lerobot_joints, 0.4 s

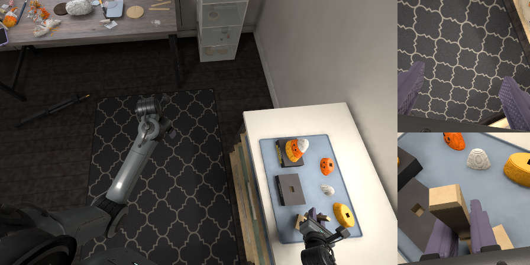R joints 38 69 -113 112 47 -47 -103, 376 -389 119, 73 -18 -66, -24 -97 0, 19. L joints 0 1 2 100 33 -97 135, 433 302 119, 8 -4 -100, -16 -99 3, 94. Torso joints 673. Base. Camera 210 24 900, 33 16 -93, 43 -90 0
{"right_j1.pos": 38.0, "right_j2.pos": 69.4, "right_j3.pos": -113.5, "right_j4.pos": 111.8, "right_j5.pos": 46.8, "right_j6.pos": -47.5, "right_j7.pos": -103.1, "right_grip.pos": 20, "left_j1.pos": -0.1, "left_j2.pos": 1.2, "left_j3.pos": 2.3, "left_j4.pos": 100.0, "left_j5.pos": 33.4, "left_j6.pos": -96.8, "left_j7.pos": 135.5, "left_grip.pos": 100, "t1.pos": 673.0, "forward.pos": 0.0, "left.pos": 0.0, "turn_left.pos": 0.0}

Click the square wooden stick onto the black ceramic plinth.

{"right_j1.pos": 39.3, "right_j2.pos": 58.7, "right_j3.pos": -109.0, "right_j4.pos": 109.0, "right_j5.pos": 49.0, "right_j6.pos": -69.6, "right_j7.pos": -97.3, "right_grip.pos": 0, "left_j1.pos": -0.1, "left_j2.pos": 1.1, "left_j3.pos": 2.4, "left_j4.pos": 99.9, "left_j5.pos": 33.3, "left_j6.pos": -96.7, "left_j7.pos": 135.4, "left_grip.pos": 100, "t1.pos": 673.5, "forward.pos": -0.1, "left.pos": 0.0, "turn_left.pos": 0.0}
